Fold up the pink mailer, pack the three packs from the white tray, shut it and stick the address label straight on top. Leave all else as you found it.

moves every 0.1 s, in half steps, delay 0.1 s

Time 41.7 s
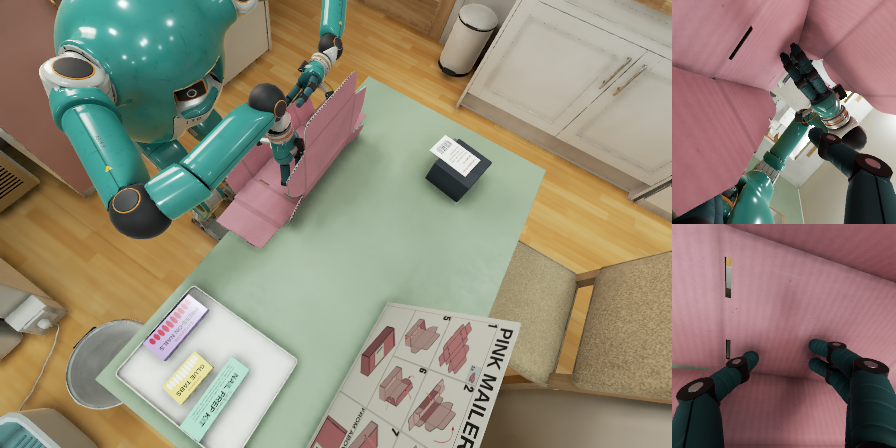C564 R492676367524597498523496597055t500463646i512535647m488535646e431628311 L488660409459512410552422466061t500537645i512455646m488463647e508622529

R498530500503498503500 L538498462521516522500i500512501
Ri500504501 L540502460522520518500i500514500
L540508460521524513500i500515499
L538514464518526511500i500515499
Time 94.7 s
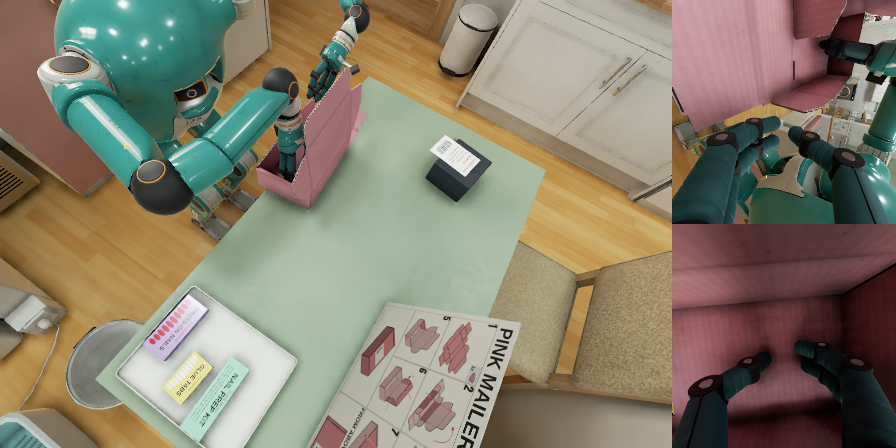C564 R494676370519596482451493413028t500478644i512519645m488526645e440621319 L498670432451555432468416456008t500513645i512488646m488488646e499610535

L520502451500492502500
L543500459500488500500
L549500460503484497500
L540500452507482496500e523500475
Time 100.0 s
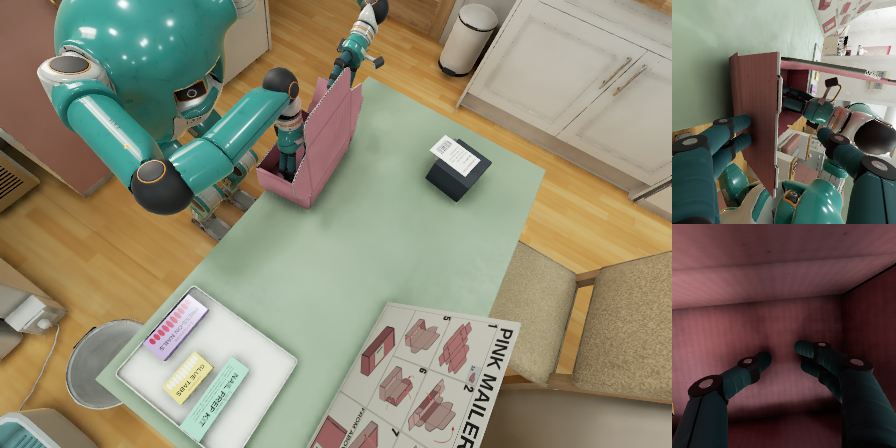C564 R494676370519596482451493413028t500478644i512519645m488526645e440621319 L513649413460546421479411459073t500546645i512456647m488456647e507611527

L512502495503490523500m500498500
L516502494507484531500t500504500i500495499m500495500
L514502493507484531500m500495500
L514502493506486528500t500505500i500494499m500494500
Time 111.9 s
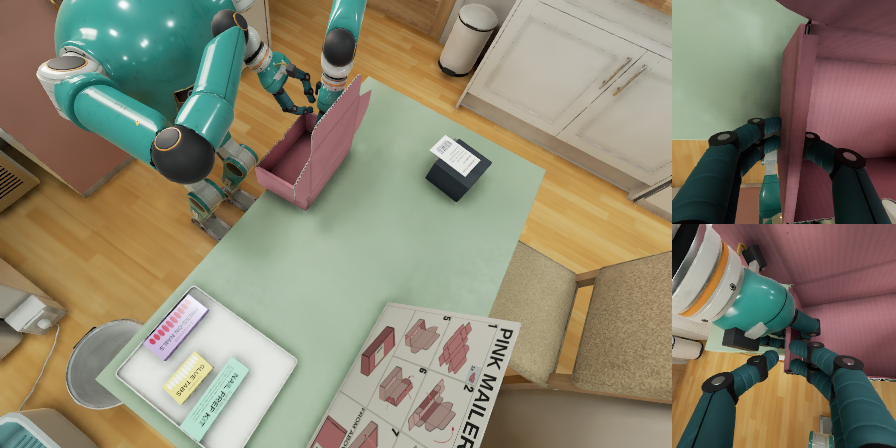C564 R497653405567574501463535414011t500485646i512514646m488514646e449613331 L509673402494599489451488414005t500512644i512491645m488491645e519593480

Li500516492m500517492
R500500500 Lt500482491
L500502500t500484493i500514494m500515493 B502500500
Lt500483492i500515493m500516492 B510500500
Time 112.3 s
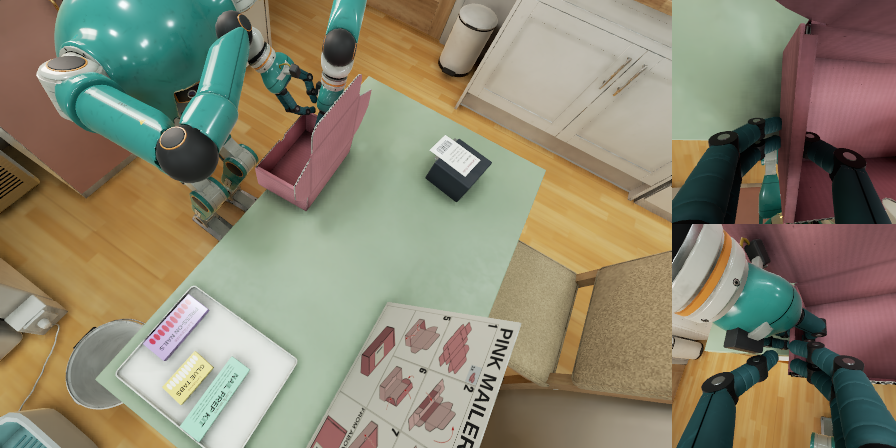C564 R498653406567574501463535414012t500485646i512514646m488514646e450614331 L509673402494599489451488414004t500512644i512491645m488491645e519593480

Lt500489495i500511495m500512494 B525500500
B538500500
B543500500
L502504499t500487495i500512495m500513494 B538500500
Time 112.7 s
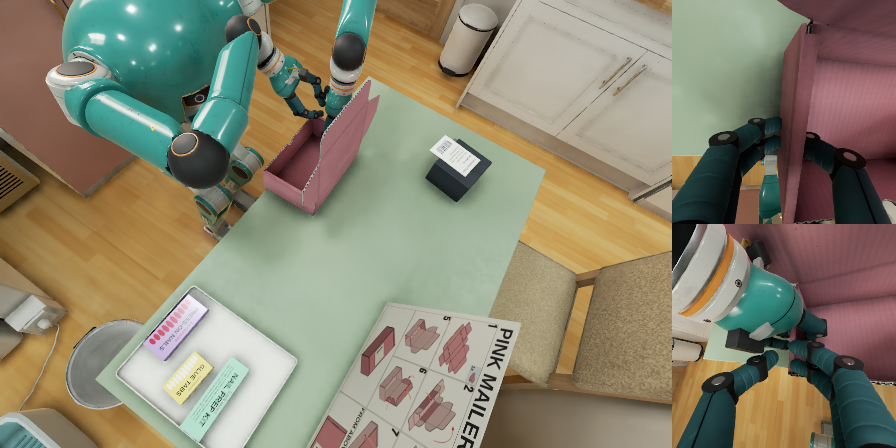C564 R508653400567574501463535414012t500485646i512514646m488514646e462614324 L519673396494599489451488414005t500513644i512491645m488491645e531593472

Lt500485493i500513494m500514493 B523500500
Lt500482492i500515493m500517492
hold
hold
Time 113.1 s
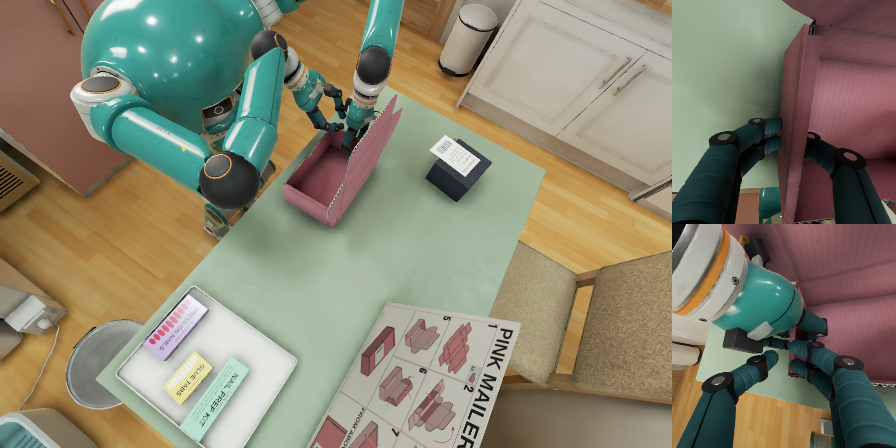C564 R516654395567574501463535414012t500485646i512514646m488514646e467614320 L527673391494599489451488414004t500513644i512492645m488491645e537593469

Lt500483493i500514494m500515493
Lt500488496i500510496m500512495
Lt500486494i500512494m500514493
Lt500484492i500514493m500515492
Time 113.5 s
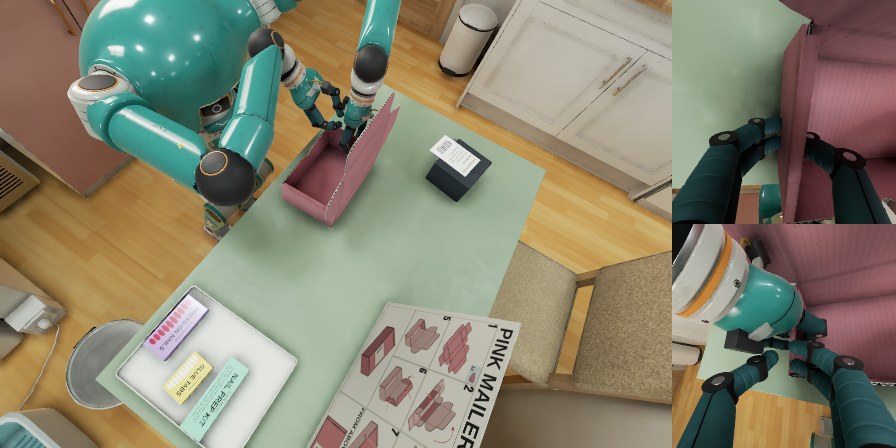C564 R515653395567574501463535414012t500485646i512514646m488514646e466614321 L526673392494599489451488414004t500513644i512492645m488491645e536593469

Lt500482491i500516492m500517491
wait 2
R513504505500502500500 L500500500500500500500t500484493i500514494m500515493
R522508510 Lt500487495i500511495m500512495
R517510508500502500500 Lt500491497i500509496m500510496
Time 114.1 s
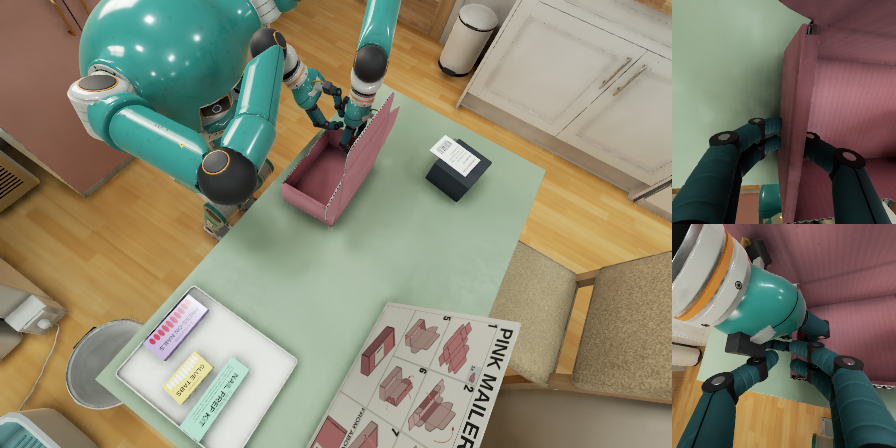C564 R517654396567574500462535414012t500485646i512514646m488514646e467614322 L526673392494599489451488414004t500513644i512491645m488491645e536593469

R506512501 Lt500494498i500507497m500508496
R501512496
R497512495 Lt500496499i500505498m500506497
R497510495 Li500504498
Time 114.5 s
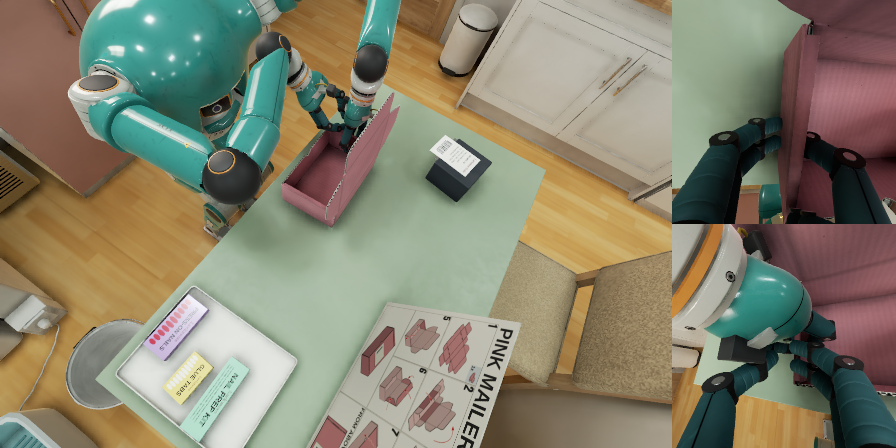C564 R518656396568574500462535415011t500485646i512514646m488513646e468616322 L526673392494599489451488414005t500514645i512491645m488491645e536593469

R497514495 Lt500496499
R495516495m500503502
R495518497m500506503 Lt500496499m500506498
R495520497m500508504
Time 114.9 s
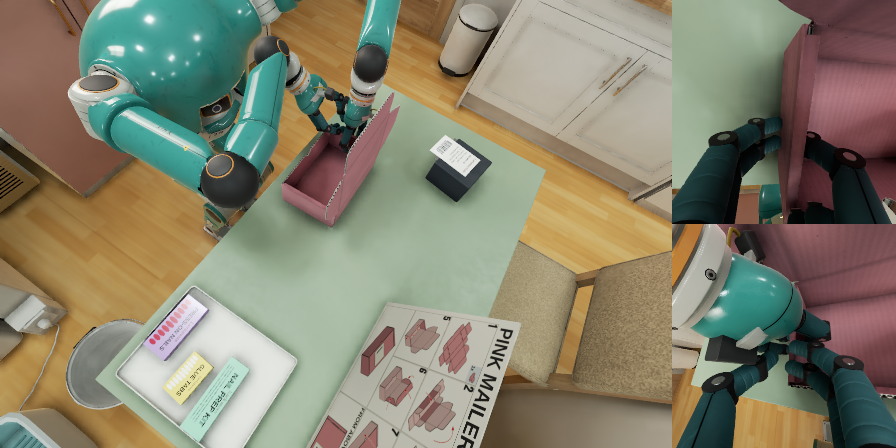C564 R518657395568573500462535415008t500485646i512514646m488507644e467617321 L526673392494599489451488414006t500514645i512491645m488491645e536593469

R495522497m500511505
R495526497m500514506 Lm500505498
R494526499m500517507 Li500504499
Rm500520508
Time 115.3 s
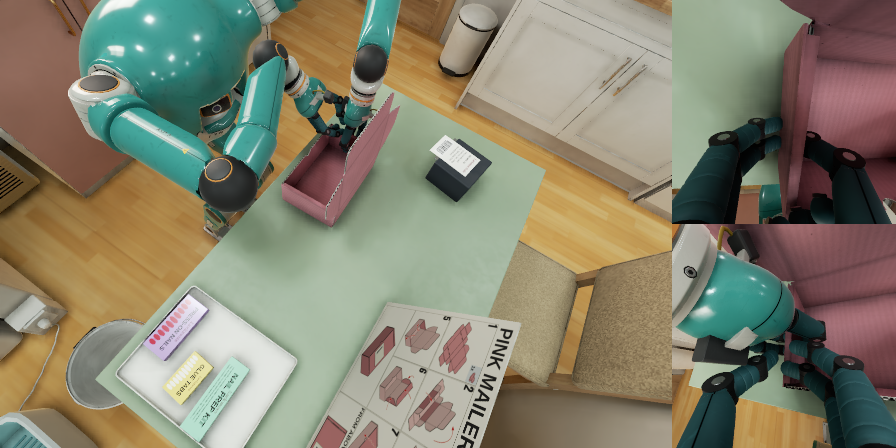C564 R517658394569573500462536415006t500485646i512514646m488503642e467618320 L526673392494599489451488414006t500514646i512491645m488491645e536593469

R496524501m500524508 Lt500495498m500506498
Rm500526509 Lt500496498
Rm500529509
Rm500531509 Lm500505497
Rm500534510
Rm500536510 Li500503499m500505498
Rm500538509
Rm500540509 L500500500
Rm500542509 L498500501
Rm500543509
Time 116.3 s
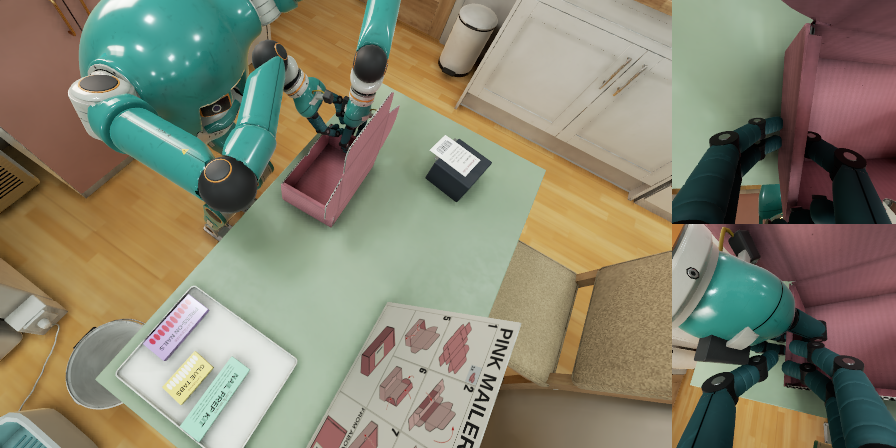C564 R517658394569573500462536415007t500485646i512514646m488505643e467618320 L526673392495599489451488414006t500515645i512491646m488491645e536593469

Rm500545508 Lt500494498i500504498
Rm500546508 Lm500506498
Rm500547507 Lt500492497i500505498m500507497
R493516496m500548507
R488496497m500548507 Li500505498
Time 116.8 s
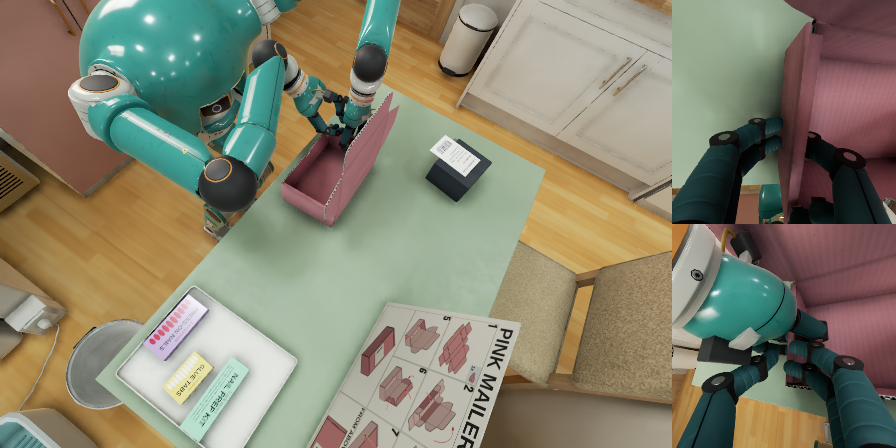C564 R517657394569573501462537415008t500485646i512514646m488507644e467618320 L526673392495599489451488414006t500514645i512492645m488492645e536593469

R479480485t500492500i500508500m500555502
R470464472t500483500i500517501m500514497 L500500500
R469474458498500508500i500515500m500488497 Lt500495498i500503499m500505498
R486490447493500521500m500477499
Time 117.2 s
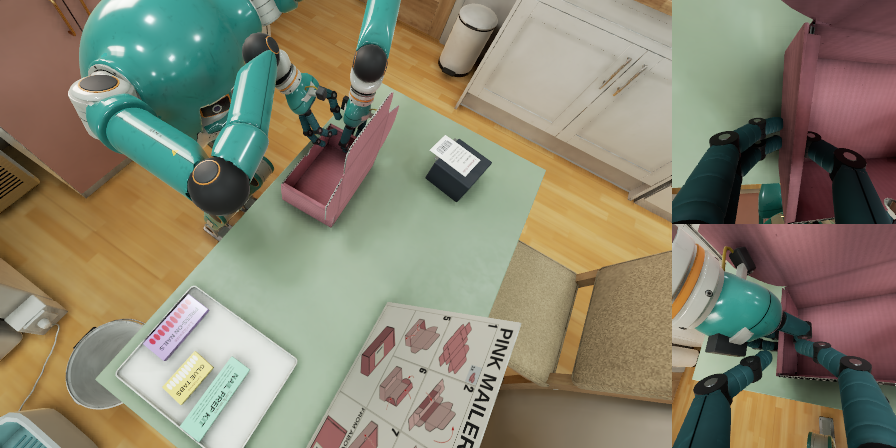C564 R511652389566575500461534414049t500472646i512526647m488549648e462614315 L526673392494599489451488414006t500514645i512492645m488492645e536593469

R504500441490502531500m500481499
R510504441488502534500i500502500m500489499
R509512438487502536500m500495499e486484490
R505520435487502536500e490494491
